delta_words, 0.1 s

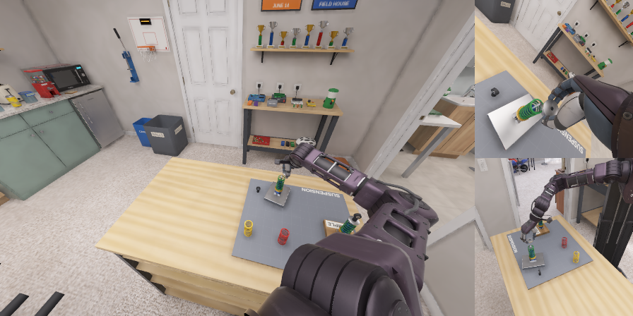R 219 493 518, 1 100 0, 12 0 99, 30, tips 12 17 105, 20 59 105, 5 60 106, -8 35 48, -18 35 44. Base. Head -42 38. Camera 673, 0 62 78, 100 0 0

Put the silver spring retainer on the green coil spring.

R left 18 away 2 ccw 4 tipleft 1 close 15t500508499i499497499m500496498r500500500l500500500 B500500500
